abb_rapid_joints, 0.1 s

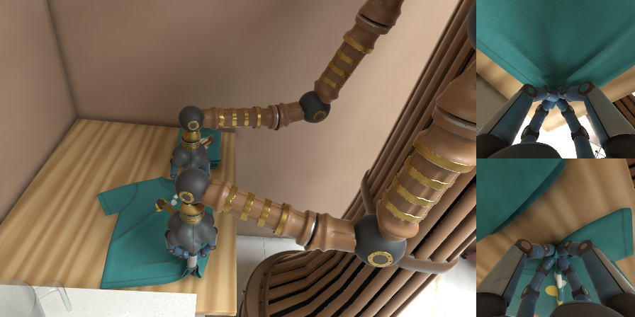R joints 22 10 -43 84 7 -91 -84, 585 -112 17, 0 0 -100, -25 97 0, 11, tips 0 -16 175, 15 0 175, 0 15 174, -15 0 175. L joints -51 -5 42 101 3 -98 115, 510 202 45, -1 0 -100, 28 -96 0, 5, tips 0 13 174, 5 1 169, 3 -11 173, -12 -1 174. Torso joints 588. Camera 415 692 827, 1 -77 -63, -99 -10 12
T_ROB_R: MoveAbsJ [21.5,10.3,-42.6,84.0,7.0,-91.2,-83.6], vmax, fine, tool0;
T_ROB_R: g_MoveTo 10.9;
T_ROB_R: Set_thumb [0.0,-16.0,175.4];
T_ROB_R: Set_index [14.8,-0.1,174.6];
T_ROB_R: Set_middle [0.3,14.5,174.3];
T_ROB_R: Set_ring [-14.6,-0.4,174.7];
T_ROB_L: MoveAbsJ [-50.6,-4.7,42.1,100.8,3.0,-97.5,115.1], vmax, fine, tool0;
T_ROB_L: g_MoveTo 5.1;
T_ROB_L: Set_thumb [0.0,13.2,174.2];
T_ROB_L: Set_index [4.5,1.5,169.3];
T_ROB_L: Set_middle [3.4,-11.4,172.7];
T_ROB_L: Set_ring [-12.0,-0.6,173.7];
Set_torso [588.1];

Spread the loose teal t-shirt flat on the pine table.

T_ROB_R: MoveAbsJ [21.2,10.7,-42.5,84.8,7.3,-92.4,-83.2], vmax, fine, tool0;
T_ROB_R: g_MoveTo 0.0;
T_ROB_R: Set_thumb [0.0,-10.2,172.3];
T_ROB_R: Set_index [6.0,-0.2,170.0];
T_ROB_R: Set_middle [0.3,5.6,169.3];
T_ROB_R: Set_ring [-6.0,0.4,170.1];
T_ROB_L: MoveAbsJ [-50.3,-4.4,42.3,101.4,3.0,-98.1,115.0], vmax, fine, tool0;
T_ROB_L: g_MoveTo 0.0;
T_ROB_L: Set_thumb [0.0,-5.6,161.2];
T_ROB_L: Set_index [-14.4,0.5,155.0];
T_ROB_L: Set_middle [0.1,14.6,153.4];
T_ROB_L: Set_ring [15.6,-0.4,153.3];
